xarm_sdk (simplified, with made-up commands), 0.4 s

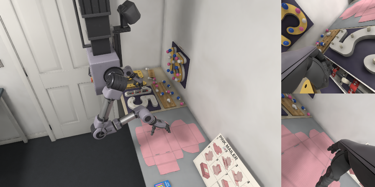R 295 -303 965, 1 -11 -99, 100 8 0, 96, tips 15 -12 123, 26 105 124, 5 106 125, -16 106 122, -40 102 103. L 349 350 871, 0 0 -100, -88 48 0, 0, tips 21 -44 81, 21 -52 126, 5 -43 75, -11 -40 66, -27 -37 59. Base. Camera -111 -1155 2082, 23 74 -63, 95 -31 -2
right.set_servo_cartesian([294.8, -302.8, 964.6, -179.9, 6.5, 94.4])
right.set_gripper_position(850)
right.move_thumb(15.0, -12.1, 123.1)
right.move_index(25.9, 105.4, 124.4)
right.move_middle(5.0, 106.3, 125.3)
right.move_ring(-16.1, 106.2, 121.7)
right.move_little(-39.7, 102.0, 103.2)
left.set_servo_cartesian([348.5, 350.3, 871.2, -179.9, -0.2, -118.9])
left.set_gripper_position(0)
left.move_thumb(20.7, -43.8, 80.6)
left.move_index(20.8, -52.2, 126.1)
left.move_middle(5.0, -43.3, 74.7)
left.move_ring(-11.3, -40.2, 66.4)
left.move_little(-27.0, -37.5, 59.4)
base.move(0.0, 0.0, 0.0)

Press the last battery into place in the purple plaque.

right.set_servo_cartesian([295.0, -303.1, 964.6, -179.9, 6.5, 94.4])
right.move_thumb(15.0, -12.0, 123.1)
left.set_servo_cartesian([407.8, 347.7, 871.3, -179.8, -0.3, -118.9])
left.move_thumb(20.7, -43.9, 80.7)
left.move_index(20.7, -47.2, 124.9)
left.move_middle(5.0, -43.0, 74.4)
left.move_ring(-11.1, -40.2, 66.3)
left.move_little(-26.9, -37.5, 59.3)
